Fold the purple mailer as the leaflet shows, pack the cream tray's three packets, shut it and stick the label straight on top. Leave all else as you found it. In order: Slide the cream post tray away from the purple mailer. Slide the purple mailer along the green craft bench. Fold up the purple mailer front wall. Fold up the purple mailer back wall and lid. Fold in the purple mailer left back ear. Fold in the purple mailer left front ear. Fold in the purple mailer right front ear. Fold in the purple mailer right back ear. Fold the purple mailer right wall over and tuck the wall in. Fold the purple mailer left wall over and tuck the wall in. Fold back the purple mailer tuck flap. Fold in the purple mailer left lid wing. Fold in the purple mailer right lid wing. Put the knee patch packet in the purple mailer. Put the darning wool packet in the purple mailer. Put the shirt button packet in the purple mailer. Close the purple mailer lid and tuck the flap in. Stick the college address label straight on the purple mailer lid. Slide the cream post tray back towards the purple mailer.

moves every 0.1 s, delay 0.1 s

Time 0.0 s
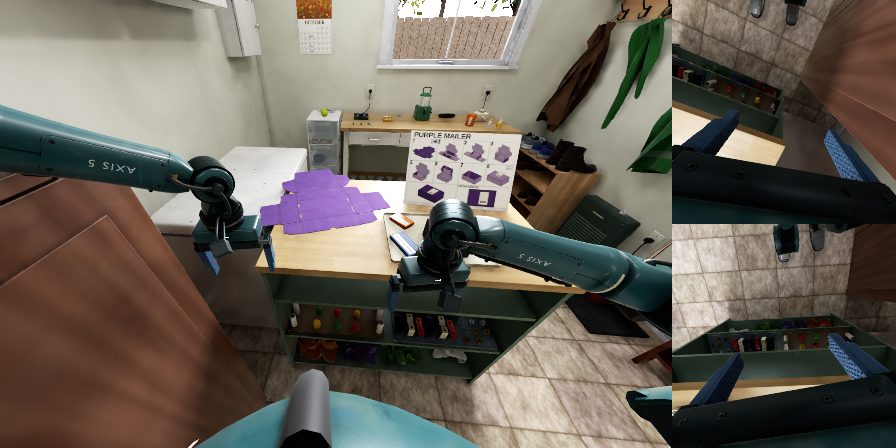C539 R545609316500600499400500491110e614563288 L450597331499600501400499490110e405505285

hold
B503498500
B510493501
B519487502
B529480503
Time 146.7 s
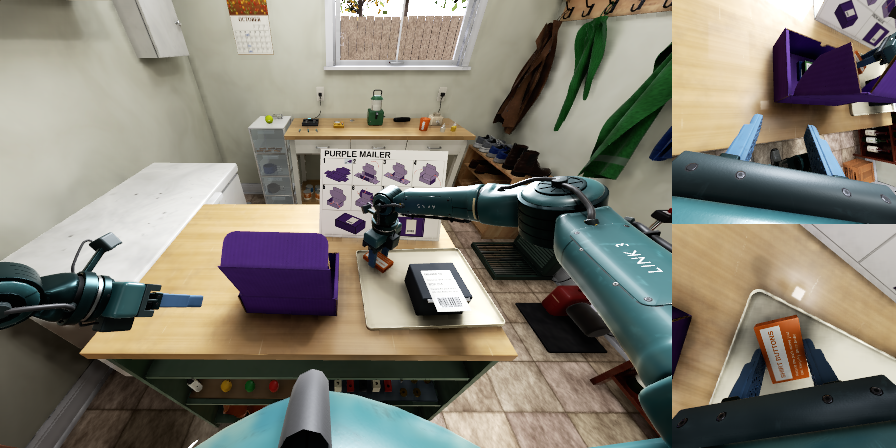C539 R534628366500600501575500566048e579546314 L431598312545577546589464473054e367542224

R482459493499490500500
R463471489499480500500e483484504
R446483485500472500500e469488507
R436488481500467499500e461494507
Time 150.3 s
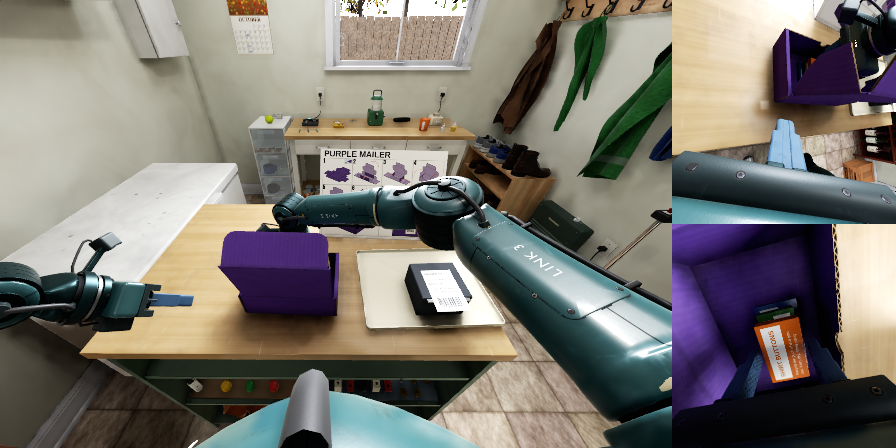C539 R477625348500600500504500600059e541547315 L431598312545577546589464473000e367542224

R500445511
R499445518500500501500
R496442513500499505500
R493436501500499508500
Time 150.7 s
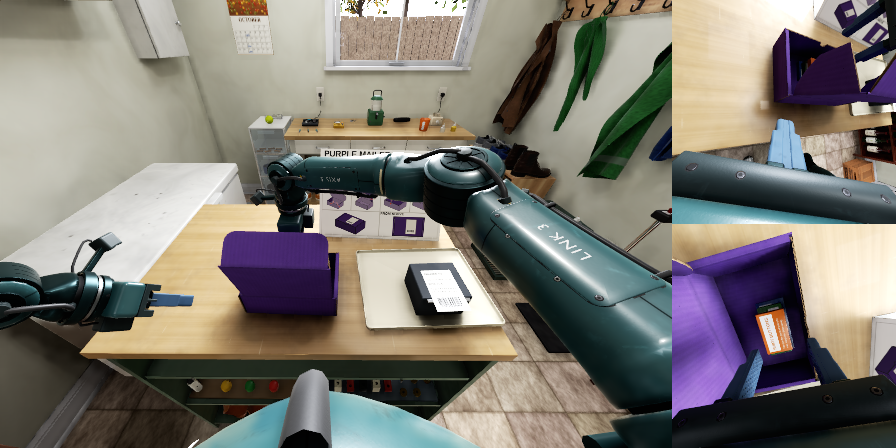C539 R477602353498600500504500600059e542537315 L431598312545577546589464473000e367542224

R492432494500500508500
R492433490500500508500
R492442478500500505500e510467494
R492454463
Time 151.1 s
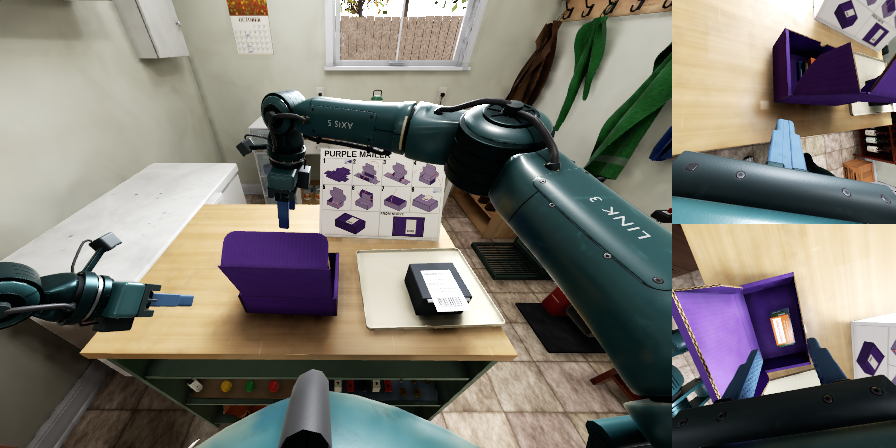C539 R474575350486599501504500600059e546524314 L431598312545577546589464473000e367542225

R494474451
R497492446500500500500 L501503500
R498505449502500503500 L510520501
R498512454505500505500 L518538502500499500500
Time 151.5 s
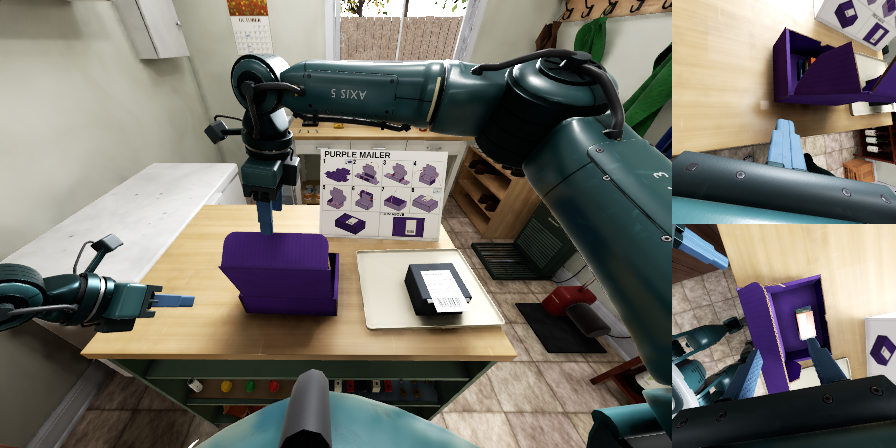C539 R472566330486599502504499600059e552514312 L432599312545577546589464473000e367542225

R499518459509499507500 L523548502
R499520464510499508500 L522545502500498500500
R499513477506499506500 L514529500
R500505491502500503500 L505510500
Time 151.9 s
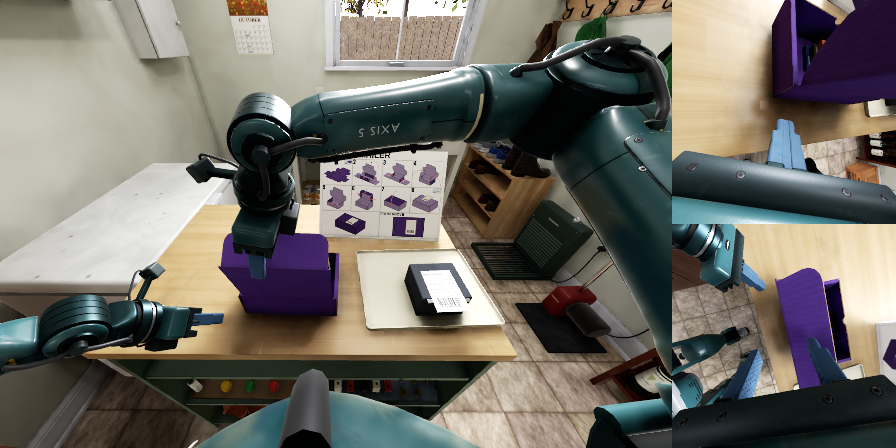C539 R471572313476596514503487599059e559512311 L441618313544577546590464474000e367548236

hold
R500500501
hold
hold
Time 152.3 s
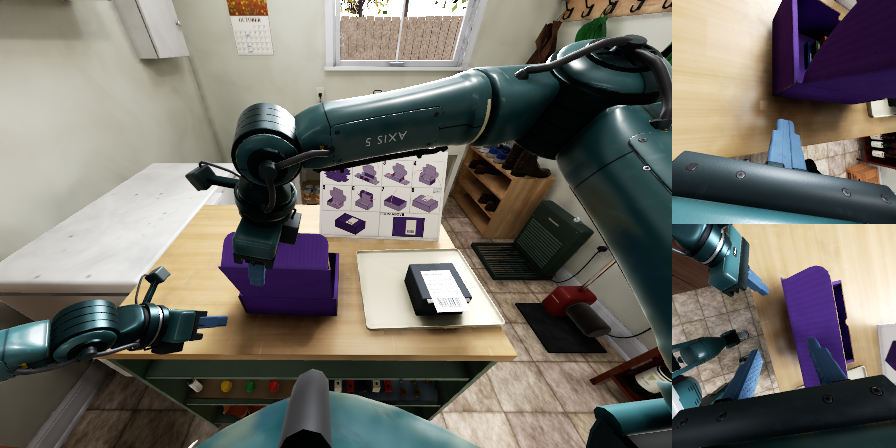C539 R471573313474596515504486599059e560512311 L441619313544577546590464475000e367549237

hold
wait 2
R500505510499499500521
R501510521498499500500 L503500501
R502512531497500500500 L518502504
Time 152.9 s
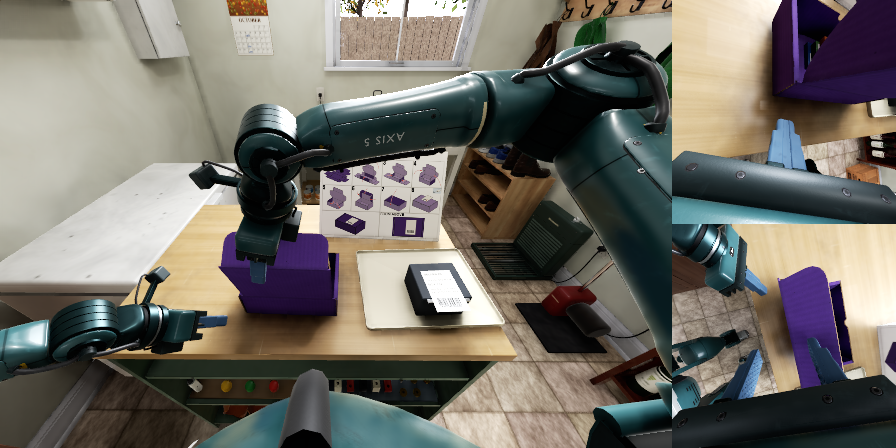C539 R471574315474596513503487599064e560513311 L441619313544577546590464475000e367549238

R502512536496500500500e501515505 L536505508
R502515538495500500500e498516505 L545506510
R502518537494500500500 L546506511501499500500
R501522534494500500500 L544506510e520523541
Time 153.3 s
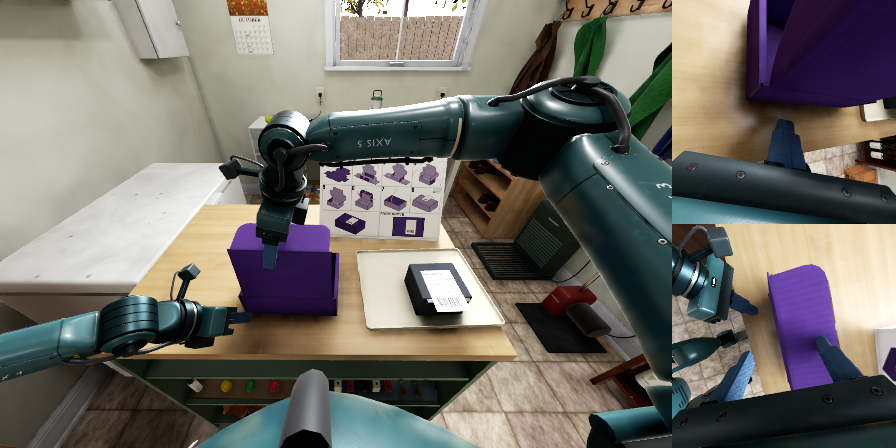C539 R472580330474596507503493600080e560519313 L456620316544577546590464474000e370555249

R501526530493500500500 L540505510
R501531526492500500500 L525502514
R501534522492500500500 L510501516
R500533515492501500500 L501500511
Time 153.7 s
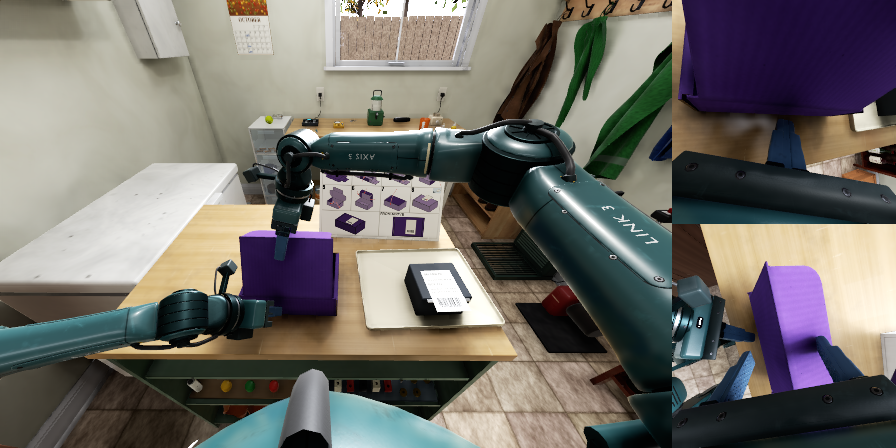C539 R472591342474596497503504600080e556529316 L469622321543577547590465475000e378563263

R500531509492501500500
R500528505492500500500
R500527503492500500500
R500526502
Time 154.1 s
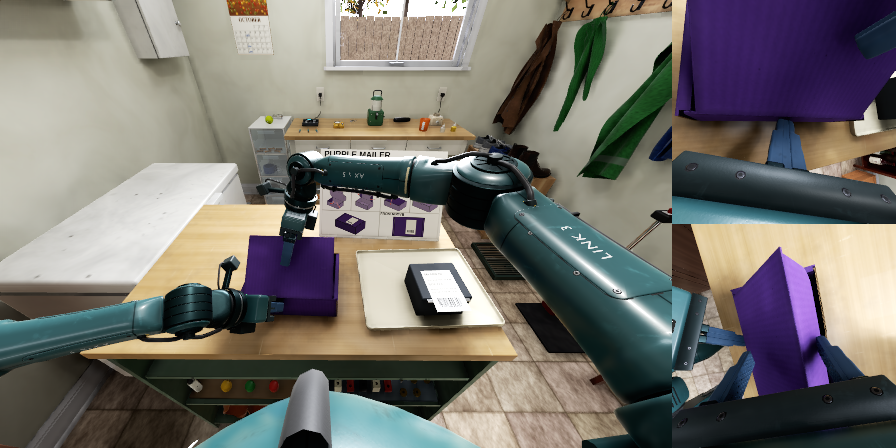C539 R472603347473595486503515599081e552539317 L469622323543577547590465475000e379564265

R500525500497500500500
R499516499
R499507498
hold
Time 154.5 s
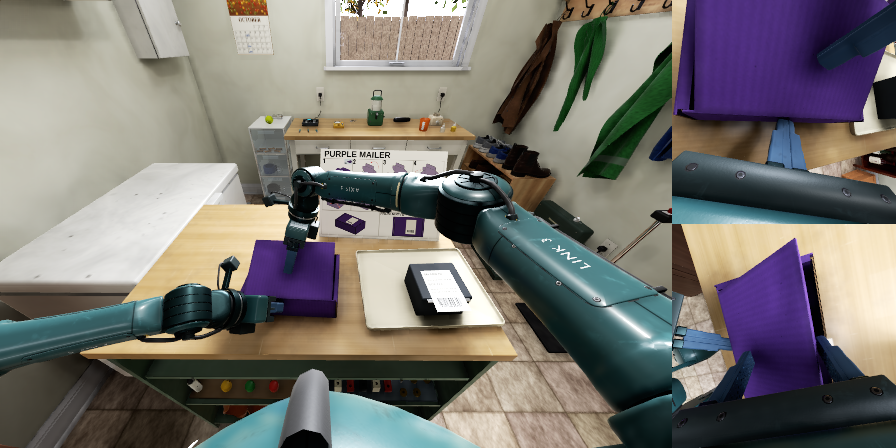C539 R473611348473595483503518598081e549546316 L469622322544577547590464475000e379563265

hold
R499503504499500500525
R499507510
R499508509
R500509505
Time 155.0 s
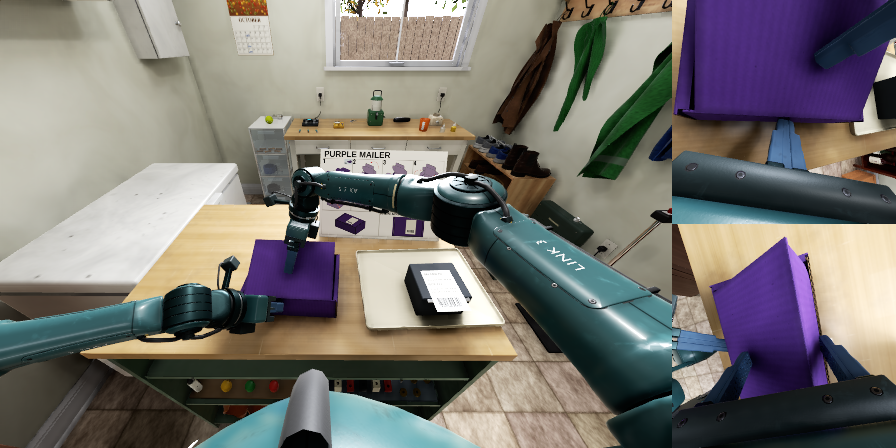C539 R472612350473595483503519598092e547547316 L469622323544577547590465475000e379563265

R500512502
R500515502
R499516501
R499516501
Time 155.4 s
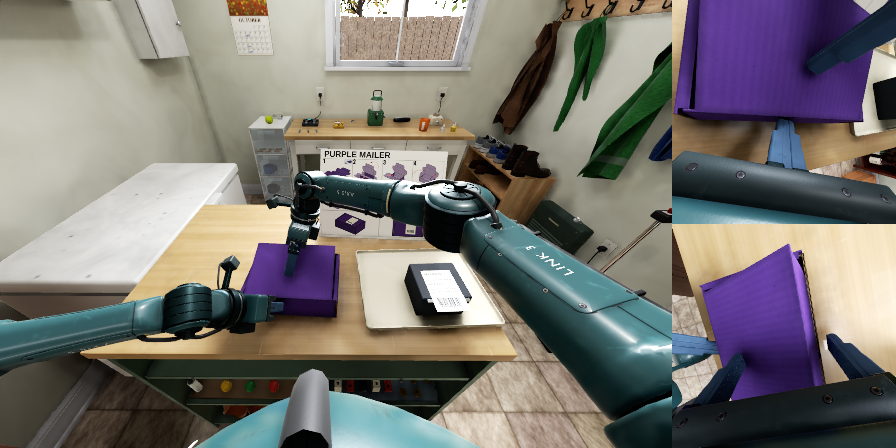C539 R473616352473595482503520598106e545550315 L469622323544577547590465475000e379563265

R499510500
R499504500
hold
hold
R499505500
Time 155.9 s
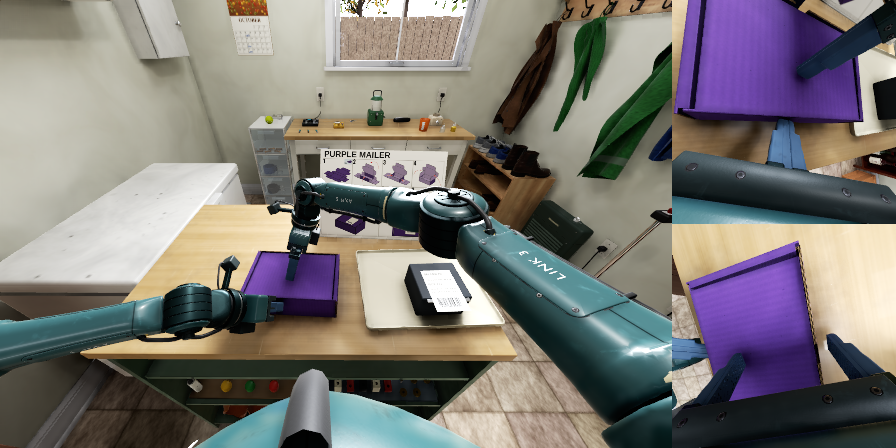C539 R473620352473595482503520598106e544552315 L469622323544577547590465475000e379563265

R499506500
R499507500
hold
hold
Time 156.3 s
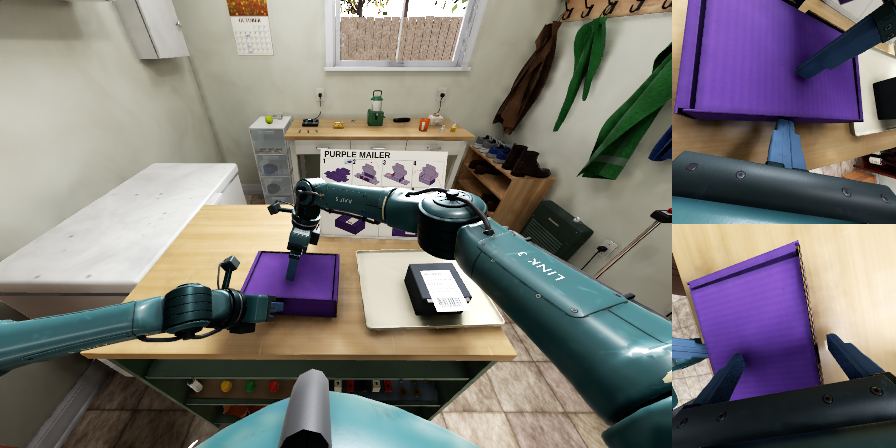C539 R472620352473594481503521598106e543552315 L469622323543577547590465475000e379564265

R500484504502500499460 L495498490499502500500
R502463505501501500460 L489493481500503500500
R512455497494505506460 L479481484500503500500
R525464482484508511460 L471470494
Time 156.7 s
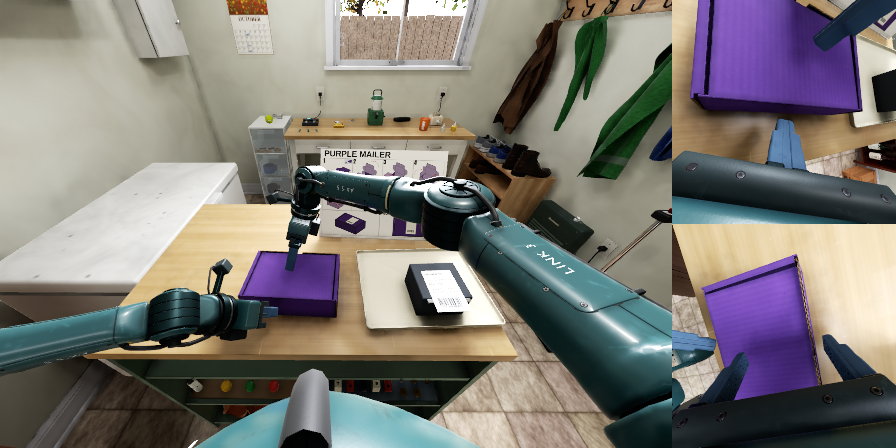C539 R473610353472594481504521598091e544548315 L466620318545577546589464472000e377562261

R537474473476512516460 L466465503
R543479466472515519460 L467467508498501499500
R548480464470518520461e583523482 L471472518494502497500
R551481465471520519500e582522471 L476476529490503495500
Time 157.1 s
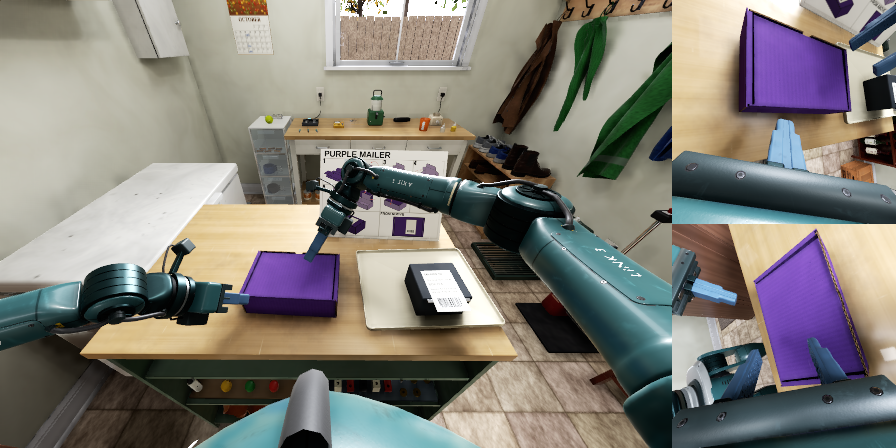C539 R489599341447574459513554583055e570550315 L452606319546577543589463472000e370551249

R554482467472522519500e581520460 L479477535488504493500
R556483468473523518500 L481478532489504493500
R558485471475524515500 L488485519493502496500
R560490475478524512500 L496494507
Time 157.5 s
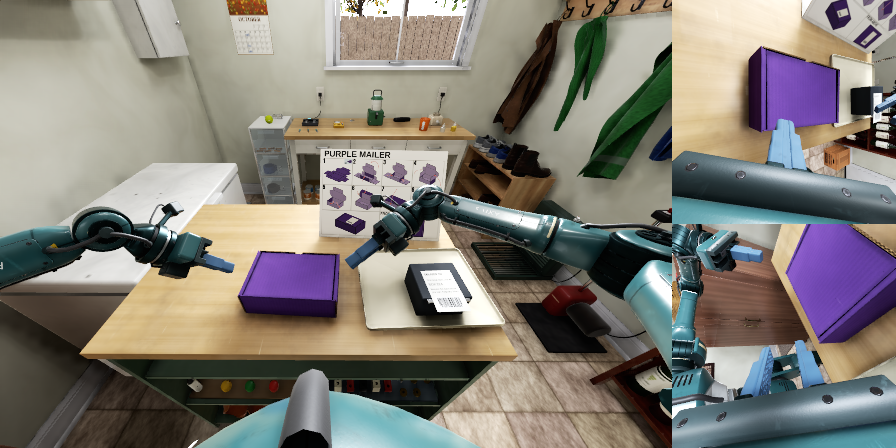C539 R511592328418540460517585551030e604558299 L443597333554579529584452475000e371548254

R562495480482524508500 L501499501500500500500
R564500483484523505500
R565504486486522502500 L500501499
R566508489488520499500
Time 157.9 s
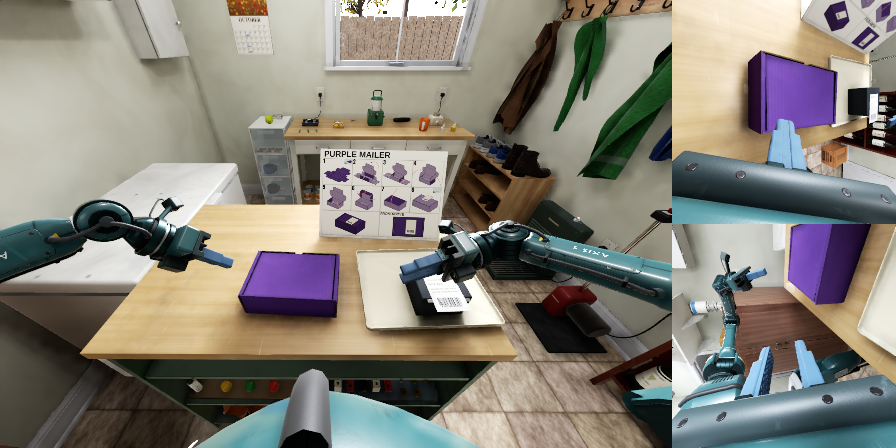C539 R537591320404524483520596521030e627556272 L443596334555579528583451475000e371547256

R566512492491517496500
R565516495494513493500
R564519497495508491500
R561521497496504490500
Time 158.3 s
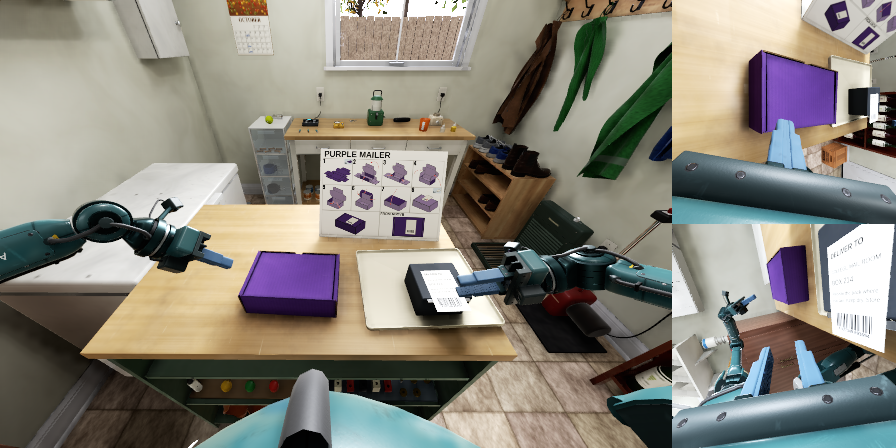C539 R565596317405530503530595504030e635545252 L443596334555579529584451475000e371547255

R559522498496502490500
R554520499497500490500
R534513499498499493500
hold
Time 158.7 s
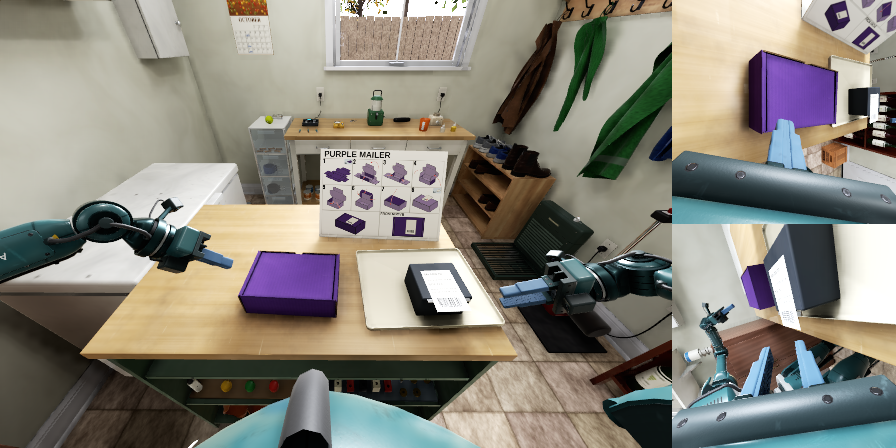C539 R589604316410543504543590498030e635542249 L443596334555579529584451475000e371547255

R500501500
hold
R498502501500500501500
R490510501501500506500
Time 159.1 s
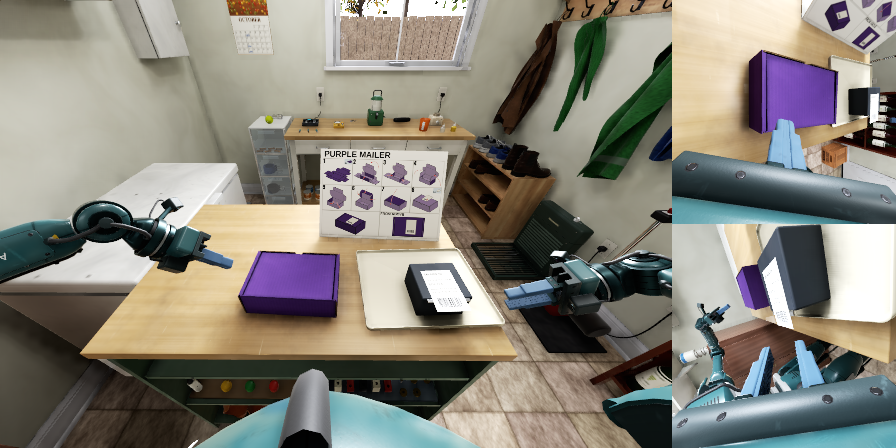C539 R590604316410544503544590498030e635543249 L443597334555579529584451475000e371547255

R482519502501500512500
R477524502500500514500
R477523502500500514500
R478516501501500510500
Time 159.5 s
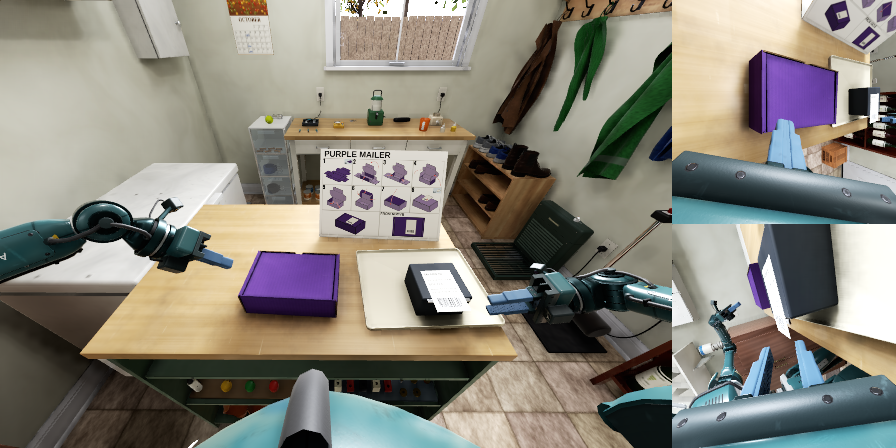C539 R582612316404529503529596499030e634549254 L443597334555579529584451475000e371547255

R479509501501500506500
R479503501e498503507
R481501500
R489499501
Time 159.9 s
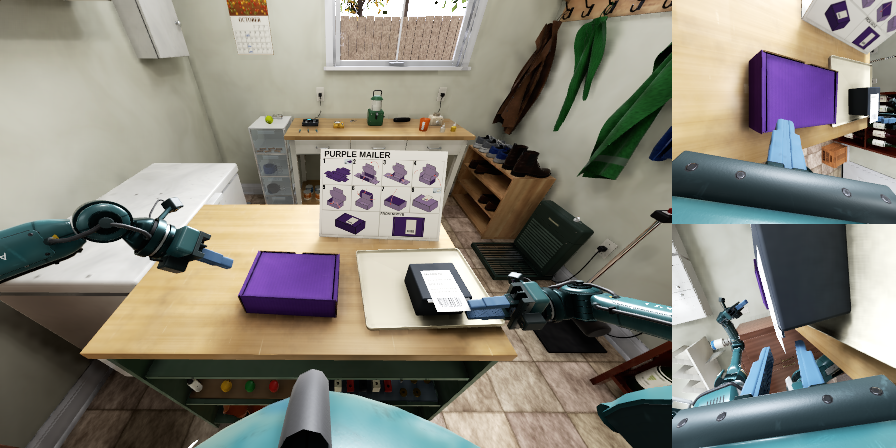C539 R573616317402521503521598500030e632554259 L443596334555579529584451475000e371547255

hold
hold
hold
R500500500500500500470 L500501501
R500499500
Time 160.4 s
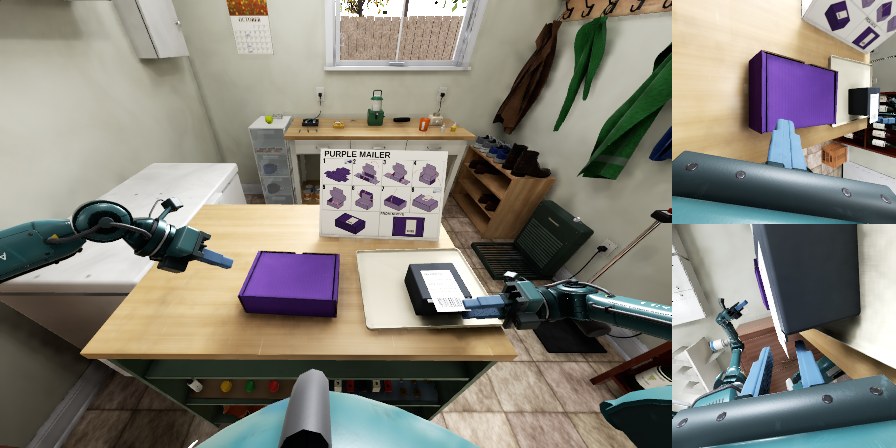C539 R572615317402521504521598500030e632554259 L443596334555579529584451475000e371547255

R500498500
R500498500
hold
R500496500
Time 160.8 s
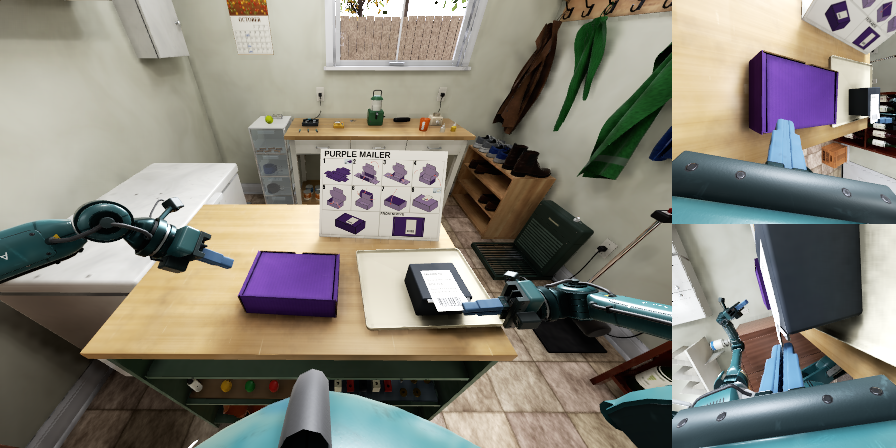C539 R572615317402521504521598500000e632553259 L443597334555579529584451475000e371548255

R500486500
R500475500
R500464499
R497459500 L500500500500499500500
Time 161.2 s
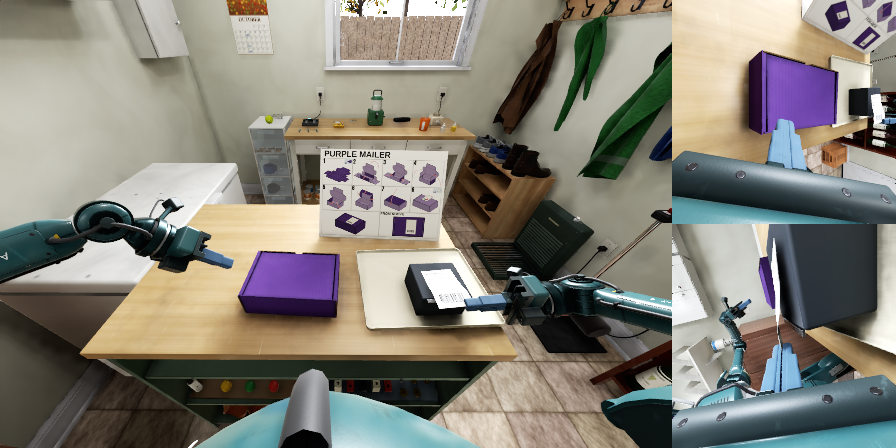C539 R572610317402521504521598499000e633551257 L443597334555579529584451475000e371548255

R484467502
R468479505500501501500
R454490508
R447495510500502500500
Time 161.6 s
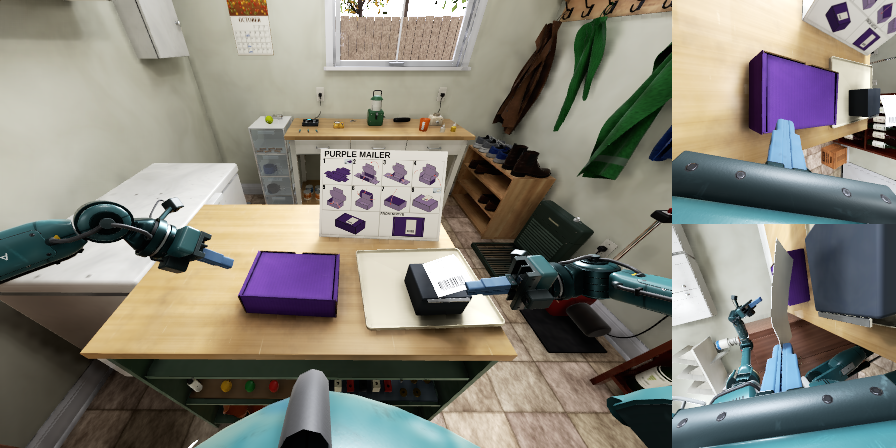C539 R565596318402521504521598499000e634546253 L443597334554579529584451476000e371548256

R444498510500502500500
R444498510500503500500
R444498510
R443499510500502500500e487516530
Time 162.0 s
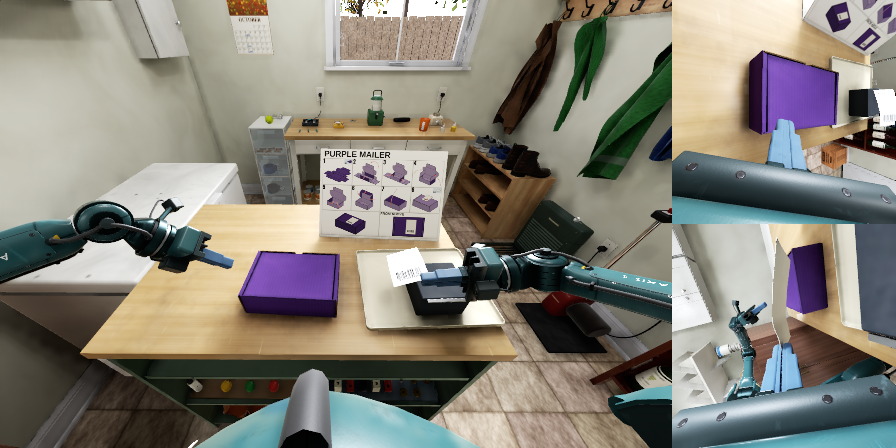C539 R542595322402521507521598499000e632552261 L443597334554579529584451476000e371548255

R443499509500502500500e484515533
R443499510500503500500e481515534 Le500496500
R444499510
R444499510500502500500
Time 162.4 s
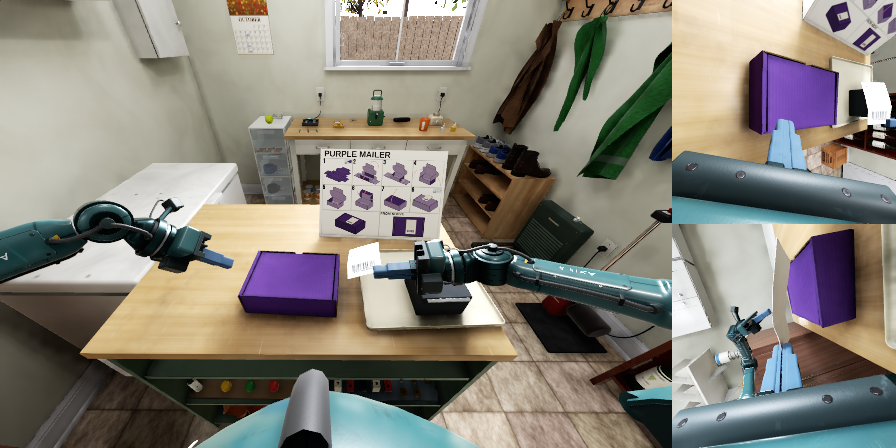C539 R518594326403521509520598498000e625558274 L443597334554579529584451476000e371547256

R444499510500503500500
R445499510
R448500509500502499500
R453500508500502499500
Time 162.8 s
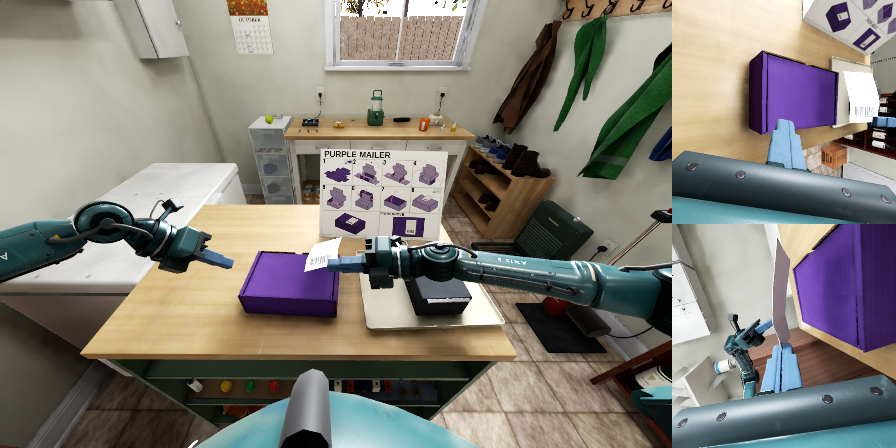C539 R495593330403520512520598497000e613564290 L443597334554579529584451476000e371547256

R472500505
R490501502
hold
hold
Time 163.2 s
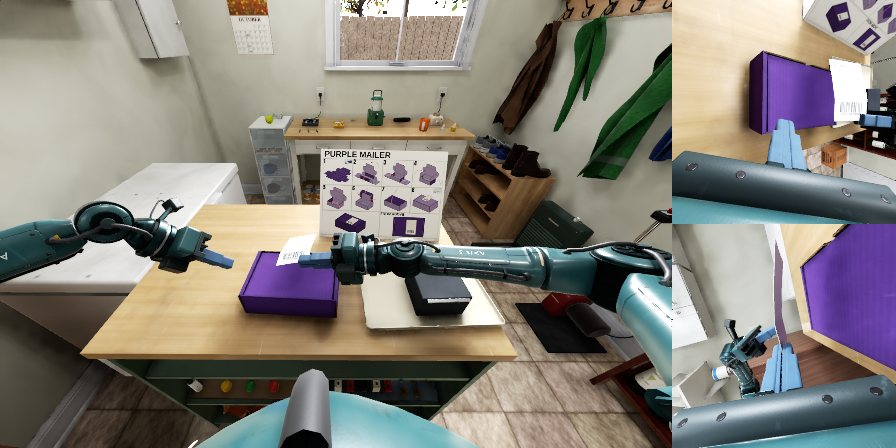C539 R482593332403521514521598497000e603564298 L443597334554579529584451476000e372547256

hold
hold
R500512499 L518502513
R500524499 L537504525
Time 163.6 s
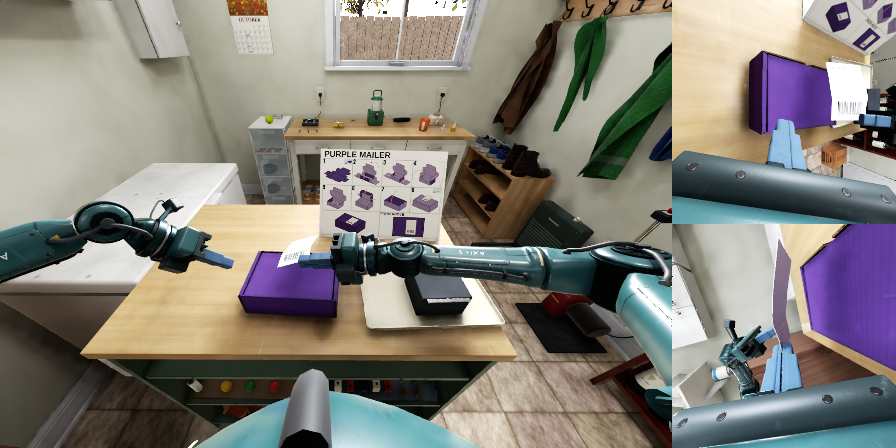C539 R482593332403521514521598497000e603564298 L443597334554579529584451476000e371547256

R501530498 L547505531
R501528498 L546505531500500499500
R499523495 L545504530
R499519494 L544506528
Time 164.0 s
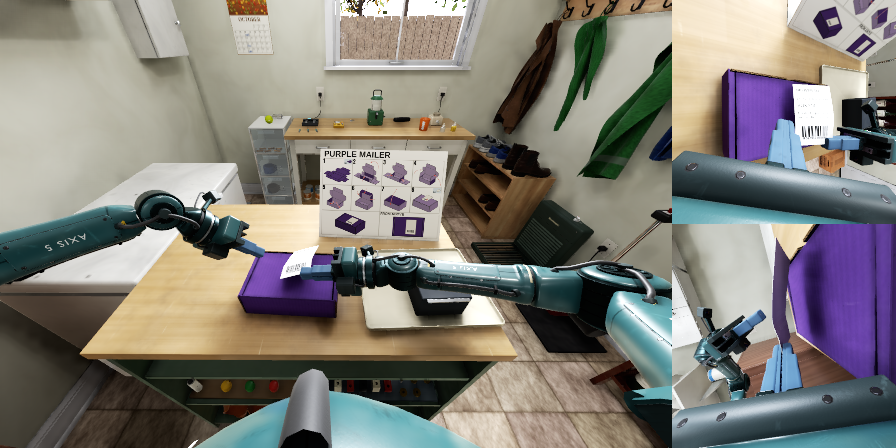C539 R482604331403521514521598497000e602572295 L460599345555579529584451475000e380549273

R500517495 L537515519e527503529
R500515496 L530525508e520506519
R500509497 L521528501e514510511
L514527499e511513507
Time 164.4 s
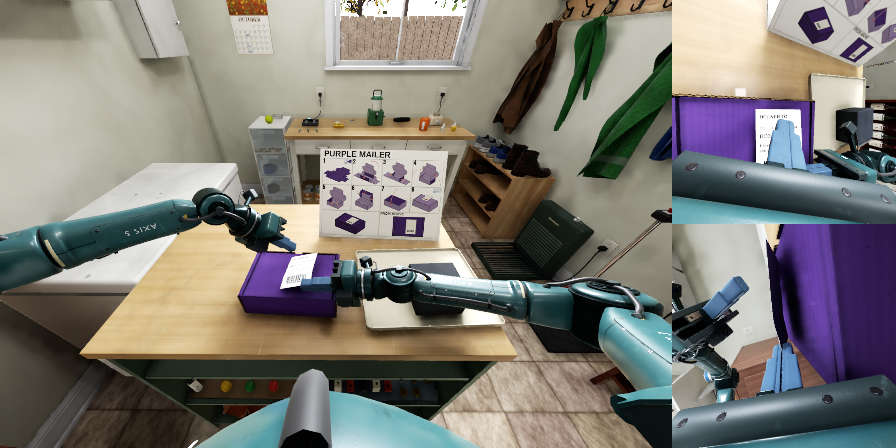C539 R482611329403521514521598497000e601578292 L476604354555579529583451475000e392551285

L507523499e507513503
L502519500e504510501
L500511500
hold
